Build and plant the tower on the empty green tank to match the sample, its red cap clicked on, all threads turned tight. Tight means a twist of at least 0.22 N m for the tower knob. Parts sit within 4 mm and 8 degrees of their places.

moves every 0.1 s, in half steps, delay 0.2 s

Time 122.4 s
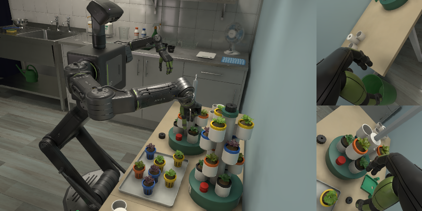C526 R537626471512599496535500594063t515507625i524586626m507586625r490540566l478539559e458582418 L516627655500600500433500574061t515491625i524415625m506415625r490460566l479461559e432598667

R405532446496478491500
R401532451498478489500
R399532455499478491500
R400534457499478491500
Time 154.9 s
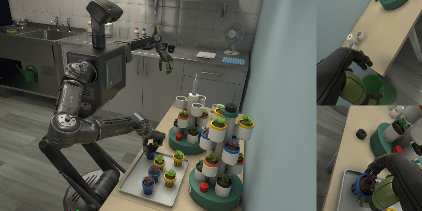C526 R501666478500600500562500579046t515515624i523576625m506576625r490540559l479540554e431602411 L516627655500600500433500574061t515491625i524415625m506415625r490460566l479461559e432597667

R503426501e501468494
R509404499r499501499l500501499
R525400495
R549406491500500500500
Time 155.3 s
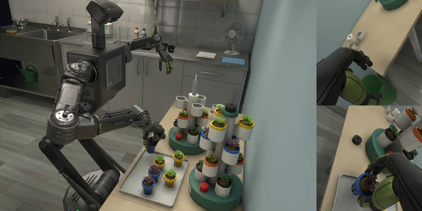C526 R501655479500600500562500579046t515515624i523576625m506576625r490541557l478541552e431599410 L516627655500600500433500574061t515491625i524415625m506415625r490460566l479461559e432597667

R570414489r500502499
R580422486500502500500
R583426490
R584426499e572468524
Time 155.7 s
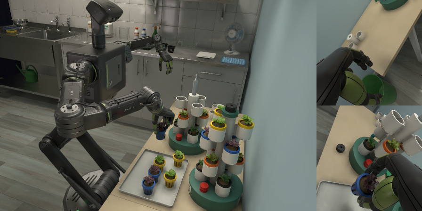C526 R513635477500600500562500579046t515515624i523576625m506576625r490543556l478542551e438593411 L516627655500600500433500574061t515491625i524415625m506415625r490460566l479461559e432597667

R580424511
R573422523
R568422536500502500500
R564424548
